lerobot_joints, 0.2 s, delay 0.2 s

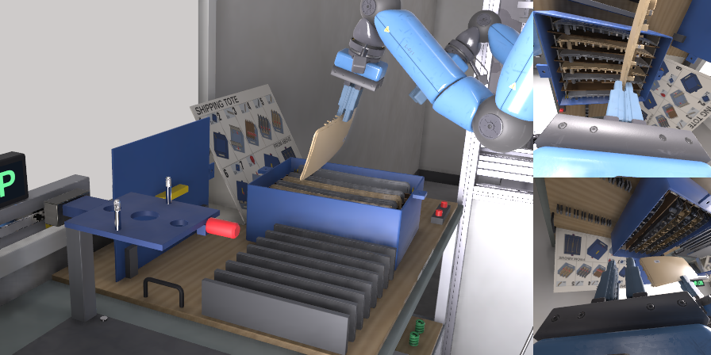R joints 3 7 116 33 -95 -45, 537 -121 307, 41 52 -75, -79 61 0, 16. L joints -4 14 116 0 -113 -69, 533 187 305, 29 -1 -96, 91 31 27, 3. Torso joints 825. Base. Camera -178 1218 549, 64 -71 -30, -74 -67 3
{"right_j1.pos": 3.4, "right_j2.pos": 7.0, "right_j3.pos": 115.9, "right_j4.pos": 33.4, "right_j5.pos": -95.3, "right_j6.pos": -44.6, "right_grip.pos": 17, "left_j1.pos": -3.8, "left_j2.pos": 13.6, "left_j3.pos": 115.9, "left_j4.pos": -0.4, "left_j5.pos": -112.9, "left_j6.pos": -68.7, "left_grip.pos": 4, "t1.pos": 824.9, "forward.pos": 0.0, "left.pos": 0.0, "turn_left.pos": 0.0}

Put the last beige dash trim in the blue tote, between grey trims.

{"right_j1.pos": 3.5, "right_j2.pos": 6.9, "right_j3.pos": 116.0, "right_j4.pos": 33.4, "right_j5.pos": -95.3, "right_j6.pos": -44.6, "right_grip.pos": 17, "left_j1.pos": -9.0, "left_j2.pos": 18.1, "left_j3.pos": 109.6, "left_j4.pos": -0.4, "left_j5.pos": -111.8, "left_j6.pos": -101.6, "left_grip.pos": 0, "t1.pos": 824.9, "forward.pos": 0.1, "left.pos": 0.0, "turn_left.pos": 0.0}
